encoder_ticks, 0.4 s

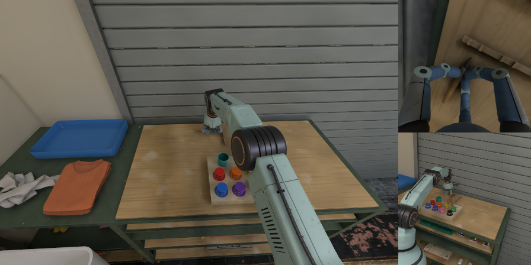R joints -10 56 40 -6 59 -162, 716 108 14, 25 -2 -97, -96 11 -25, 6, tips 0 -17 133, 7 5 133, -6 6 133. Torso joints 167. Base. Camera 63 206 621, 73 -3 -69, -5 -100 0
1938,2687,2504,1974,2719,210,6,0,-17,133,7,5,133,-6,6,133,167,0,0,2048

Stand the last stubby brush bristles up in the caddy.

1938,2678,2515,1986,2753,225,0,0,-14,131,5,3,130,-4,3,130,167,0,0,2048
